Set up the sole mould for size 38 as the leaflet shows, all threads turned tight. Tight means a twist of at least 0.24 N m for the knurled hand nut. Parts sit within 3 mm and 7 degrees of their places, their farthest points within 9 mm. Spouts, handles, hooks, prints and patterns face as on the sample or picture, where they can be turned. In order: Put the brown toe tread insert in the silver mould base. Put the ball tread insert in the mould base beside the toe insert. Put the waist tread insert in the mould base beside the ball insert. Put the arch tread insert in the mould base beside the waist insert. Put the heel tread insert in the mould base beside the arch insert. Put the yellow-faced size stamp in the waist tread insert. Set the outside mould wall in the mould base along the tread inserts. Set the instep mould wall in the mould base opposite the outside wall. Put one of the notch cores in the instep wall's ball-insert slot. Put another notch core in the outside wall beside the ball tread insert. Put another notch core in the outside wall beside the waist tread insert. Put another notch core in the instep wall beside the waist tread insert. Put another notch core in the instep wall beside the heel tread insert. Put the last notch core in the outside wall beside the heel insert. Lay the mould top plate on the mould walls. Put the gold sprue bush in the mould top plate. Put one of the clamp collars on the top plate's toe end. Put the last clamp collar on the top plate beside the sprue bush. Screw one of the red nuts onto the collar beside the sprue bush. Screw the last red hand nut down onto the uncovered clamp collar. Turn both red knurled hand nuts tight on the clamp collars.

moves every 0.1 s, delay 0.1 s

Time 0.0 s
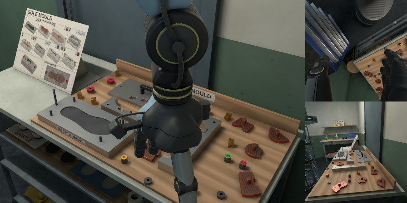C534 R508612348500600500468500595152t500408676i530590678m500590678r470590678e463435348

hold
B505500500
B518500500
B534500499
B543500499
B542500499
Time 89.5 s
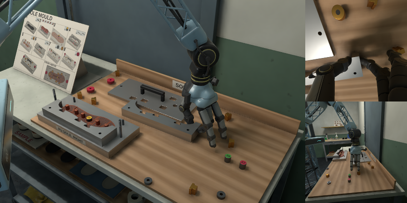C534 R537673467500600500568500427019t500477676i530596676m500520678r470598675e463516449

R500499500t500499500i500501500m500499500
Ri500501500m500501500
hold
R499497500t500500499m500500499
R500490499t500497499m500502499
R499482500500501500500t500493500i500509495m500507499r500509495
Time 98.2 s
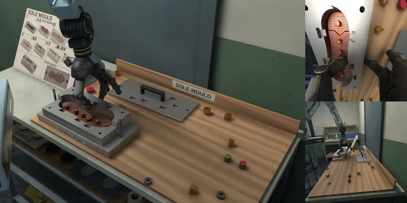C534 R446661488512599493558499582037t500468675i530595676m500528678r470597676e411487451

R500506500
R500507500
R500507500
R500507500
R500507500
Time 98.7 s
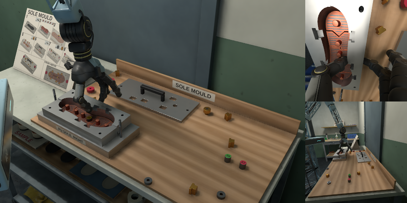C534 R446664488513599494558498582037t500467676i530595676m500527677r470597676e411489453

R500507500
R499506500
R499502499
R500498500
R500497500
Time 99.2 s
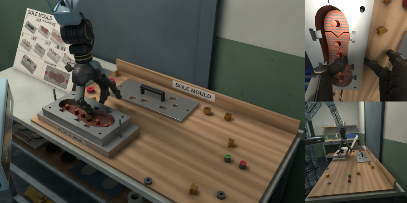C534 R446666488512599493558499582037t500468675i530595676m500528677r470597676e412491455

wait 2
R500501500t500512497m500481494
R500502500t500499500m500499500
Rm500501500
hold
R500501499t500500499
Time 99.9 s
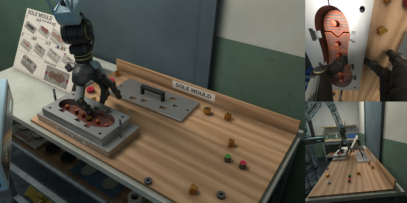C534 R446666488512599493558499582041t500466675i530595676m500530678r470597676e412491455

R500499499t500499500m500501500
R500495499t500497500m500503500
R500490500t500497500
R500484500t500498500
R500482500i500514493m500502500r500513492
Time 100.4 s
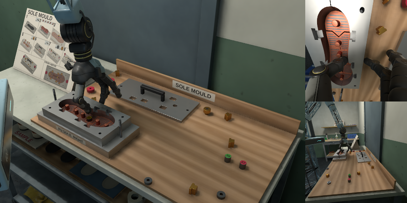C534 R446663488512599493558498582046t500463675i530595676m500533678r470597676e412490454

R500488499t500500501i500517491r500517490
Ri500520488r500516490
Ri500515489m500501500r500515489
Ri500512491r500511491
R500498500t500501500i500509493m500499500r500509492
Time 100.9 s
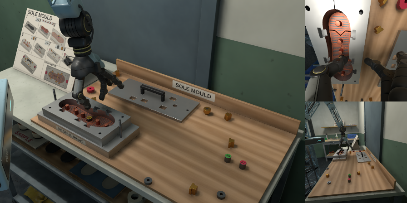C534 R446660488512599493558499582049t500463676i530618662m500535678r470618663e411486450

R499492505500504500500t500505500i500505496m500495500r500505496
R497487511500510500500
R495488522500521500500t500501500m500499500e486502505
R493493531499529500500t500505499i500498501m500493499r500498502
R491500539499534500500t500501500i500499500m500499500r500499500
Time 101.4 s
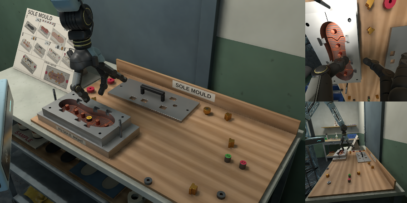C534 R445656492511599492569498572041t500467676i530625657m500531678r470625657e408486450

R491506540500536501500t500503499i500499500m500496499
R491512538500536501500t500500501i500502499m500501501r500502498
R493518534500533500500r500503497
R494521525500523500500r500503497
R497520513501512500500r500505496
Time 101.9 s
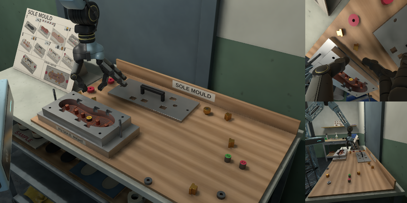C534 R440659511503599486598500518037t500468676i530625657m500529678r470621660e402497463

R500512504501504500500r500505496
R500504500501501500500
hold
hold
hold
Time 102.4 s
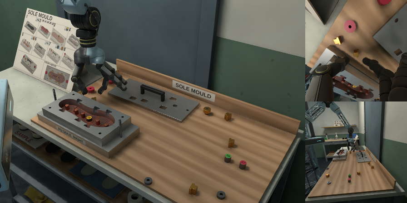C534 R439665515501599486600500507038t500468676i530625657m500529678r470625657e403502468

hold
R500506500t500505500m500496500
R500513500t500506500m500494500
R501518500t500506500m500494500
R500518500t500506500m500494500
R500514499t500506500m500494500
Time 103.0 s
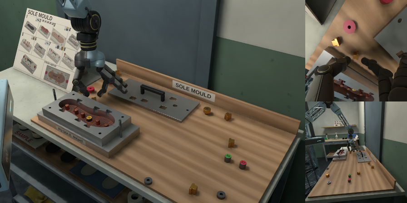C534 R439668515501599486600500507029t500472676i530625657m500525678r470625657e403504470

R500509499t500506500m500494500
Rt500506500m500494500
Rt500501500m500494500
Rt500505498m500493497r500499501
R500500500t500514494i500496503m500480490r500496504
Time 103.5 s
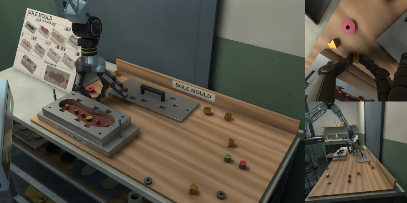C534 R439674515501599486600500507015t500479677i530625657m500518679r470625657e404507472

Rt500523489i500493506m500469483r500493506
Rt500524489i500493506m500466482r500491507
Rt500524489i500492506r500490507
Ri500492506r500494505
Ri500492506r500498501
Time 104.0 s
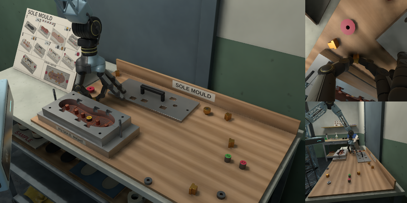C534 R439674515501599486600500507011t500481675i530617664m500516678r470611668e404507472

Ri500492505
R500498500i500492505r500499501
R500491500i500494504r500494503
R500481499i500493504r500494503
R501468496500497500500i500495502r500497502
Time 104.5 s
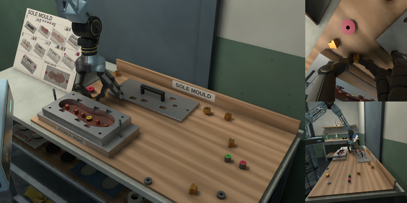C534 R439673515501599486600500507011t500481675i530605672m500516678r470607671e404506472

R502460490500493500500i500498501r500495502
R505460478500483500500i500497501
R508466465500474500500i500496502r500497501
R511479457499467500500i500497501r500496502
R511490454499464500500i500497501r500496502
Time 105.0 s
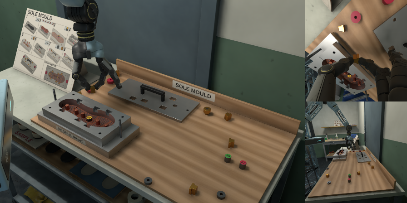C534 R441655507504599488596499529011t500481675i530598675m500516678r470599674e403492458

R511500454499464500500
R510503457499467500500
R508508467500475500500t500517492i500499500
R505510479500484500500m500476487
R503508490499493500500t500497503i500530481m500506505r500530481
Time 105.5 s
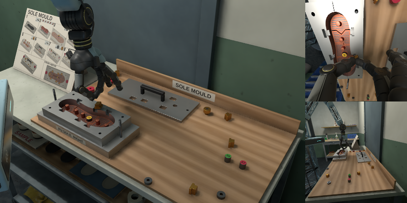C534 R447654485511599492564499577000t500488673i530595676m500505673r470595676e410483445

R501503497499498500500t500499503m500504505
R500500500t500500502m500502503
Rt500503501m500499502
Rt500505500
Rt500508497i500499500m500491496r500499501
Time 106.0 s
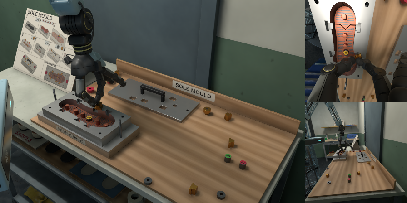C534 R447656483512599492558500581000t500486676i530624658m500507677r470623658e411483445

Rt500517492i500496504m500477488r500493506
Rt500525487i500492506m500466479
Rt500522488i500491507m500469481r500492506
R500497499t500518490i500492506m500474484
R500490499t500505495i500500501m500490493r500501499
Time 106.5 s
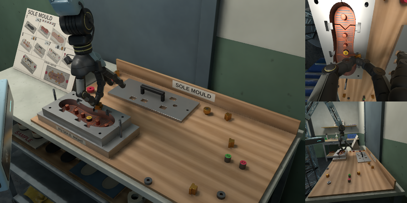C534 R447656483512599492559500581000t500489676i530616664m500506677r470617663e411484445

R500485501498503498500t500487499i500508493m500513500r500507494
R501487503494511493500t500480500i500509493m500524502r500509493e482500505
R501493506491517489500t500481501i500505495m500523503e477509518
R502498506488520488500i500505496e475516529
R502500506487521488500i500505496m500505500r500501499e475522535
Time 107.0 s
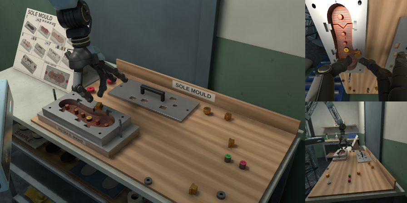C534 R448651484518597483569500573028t500473675i530618662m500525678r470624658e405483446

R502501506486521489500t500499500m500501500e479528537
R503503506485521490500i500505496
R503503506484521492500m500499500
R504504506484520493500
R504505506484520494500
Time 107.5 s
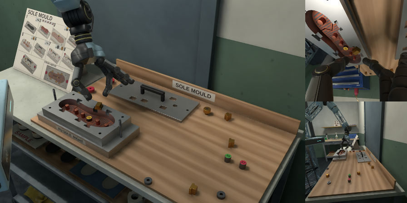C534 R449651486522586453591500542038t500468675i530624658m500529678r470625657e396497464

R504506506483521495500t500501500
R504506505483521497500t500502501m500499500
R505507505483521498500
R506507504483520500500t500501500
R506507504483520501500
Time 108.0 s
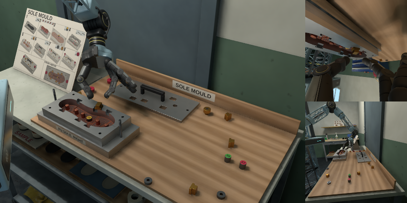C534 R450653488505567426600499506035t500470676i530625657m500528678r470625657e401518481

R505507503485518502500
R504506502489514502500
hold
R501501500498502501500
hold
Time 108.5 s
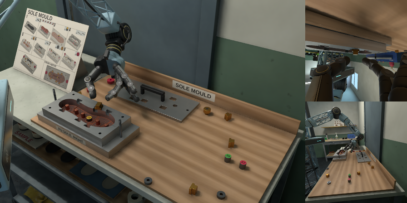C534 R452656490483549414598500480034t500470676i530625657m500528678r470625657e412537489

R500500499
hold
hold
hold
R500500499
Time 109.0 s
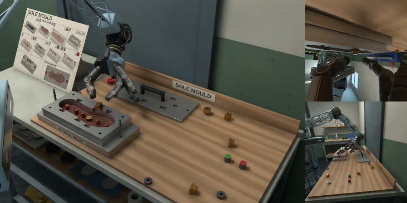C534 R452656490482548414598500480034t500470676i530625657m500528678r470625657e412537489

hold
hold
hold
R499503497500499500500t500502500m500498500
R497507494500498500500i500499501m500495499r500499501
R497511492500498500500t500501500i500500499m500499500r500501500
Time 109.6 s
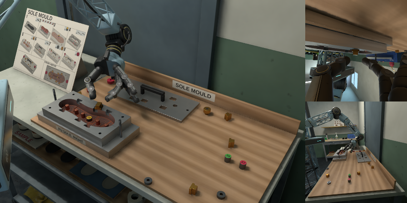C534 R452656489483548414598500480034t500471676i530625657m500527678r470625657e412537489

R498511494501498500500t500502499i500499500m500497499r500500501
R499509496t500501500i500501499m500501500
R499506498
R500504499t500500501r500501499
hold
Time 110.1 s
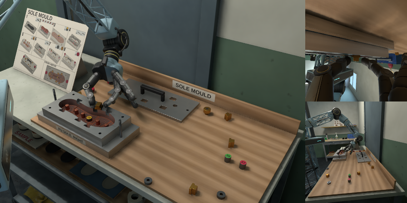C534 R451661487485549414599500483029t500473675i530625656m500525677r470624658e411539490

hold
hold
R500499499t500504500m500498501
Rt500506500m500496501
hold
R500500500t500506500m500494500
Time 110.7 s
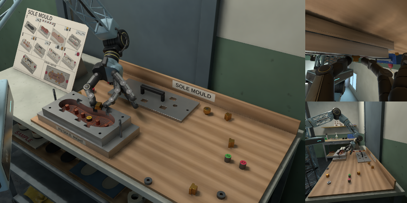C534 R451661486485549414599500483024t500476676i530625656m500523678r470625657e411539490

Rt500506500m500494500
Rt500506500m500494500
Rt500503500m500494500
Rt500503498i500498502m500493497r500499501
Rt500507497i500493506m500488495r500493506
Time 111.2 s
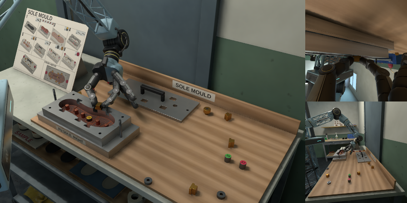C534 R451661487485549414599500483014t500481677i530625657m500518679r470625657e411539490

Rt500510496i500493506m500484493
Rt500508497i500492506m500489496r500492506
Rt500506498i500492506m500492497r500492506
Ri500492506r500492506
Ri500492505r500492505
